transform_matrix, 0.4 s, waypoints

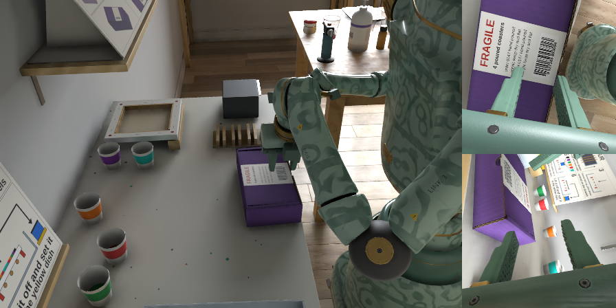R 394 -105 899, 56 82 -8, 14 0 99, 51. L 417 75 901, 6 -29 -95, -100 -9 -3, 37. Base. Camera 509 770 1456, 3 -80 -60, -100 0 -4
right matrix: -0.814 0.143 0.563 0.394 0.569 0.003 0.822 -0.105 0.116 0.990 -0.084 0.899; gripper: 0.051
left matrix: 0.078 -0.995 0.060 0.417 -0.951 -0.092 -0.294 0.075 0.298 -0.034 -0.954 0.901; gripper: 0.037
base: 0.000 0.000 0.000

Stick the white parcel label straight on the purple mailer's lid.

right matrix: -0.815 0.141 0.563 0.398 0.569 0.006 0.822 -0.114 0.113 0.990 -0.085 0.903; gripper: 0.060
left matrix: 0.067 -0.995 0.071 0.423 -0.851 -0.094 -0.516 0.149 0.521 -0.026 -0.853 0.942; gripper: 0.060
base: 0.000 0.000 0.001
